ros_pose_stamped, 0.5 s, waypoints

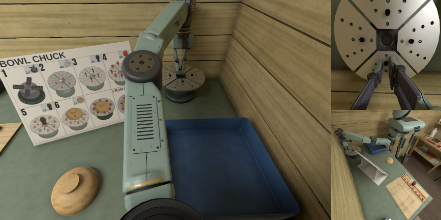R 889 -95 974, -1 0 -100, -4 100 0, 14. Base. Head -2 45. Camera 237 -3 1330, 71 -2 -71, -3 -100 0
pose: {position: {x: 0.8892, y: -0.0954, z: 0.9744}, orientation: {x: 0.018, y: -1.000, z: 0.002, w: 0.003}}
gripper: {position: 0.0136}
base: {forward: 0.0000, left: 0.0000, turn_left: 0.000}
head: {pan: -0.035, tilt: 0.785}

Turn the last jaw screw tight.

pose: {position: {x: 0.8869, y: -0.0904, z: 0.9733}, orientation: {x: 0.441, y: -0.897, z: 0.002, w: 0.002}}
gripper: {position: 0.0159}
head: {pan: -0.037, tilt: 0.786}
